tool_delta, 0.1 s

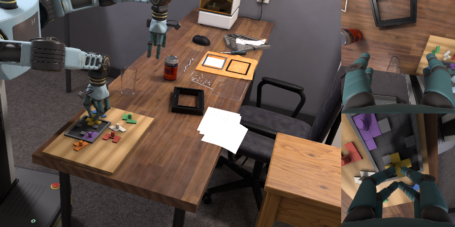R -204 858 1399, 0 100 0, -81 0 59, 7, tips 19 -11 131, 19 12 131, -19 6 130, -19 -6 130. L 5 669 1644, 0 100 0, -17 0 -99, 112, tips 19 66 131, 19 -66 131, -19 -66 131, -19 66 131. Base. Camera 1659, 5 51 86, 100 -9 0

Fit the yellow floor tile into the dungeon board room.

R500500504500500500493t500508496i500487494m500489495r500511495 L500500500 B500500500
